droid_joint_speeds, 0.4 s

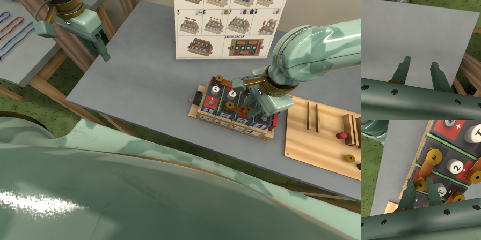R joints 125 24 -131 124 115 -62 158, 369 -115 111, 0 0 -100, 81 59 0, 23. L joints 91 80 -80 124 129 -115 74, 372 368 174, 0 0 -100, 13 99 0, 42. Torso joints 345. Base. Head 19 68. Camera 118 19 498, 36 12 -92, 32 -95 0

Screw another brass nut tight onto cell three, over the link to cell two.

[0.00, 0.00, 0.00, 0.00, 0.00, 0.00, 0.01, 0.69, 0.00, 0.00, 0.00, 0.00, 0.00, 0.00, 0.00, 0.61, 0.000, 0.000, 0.000, 0.000, 0.00, 0.00]
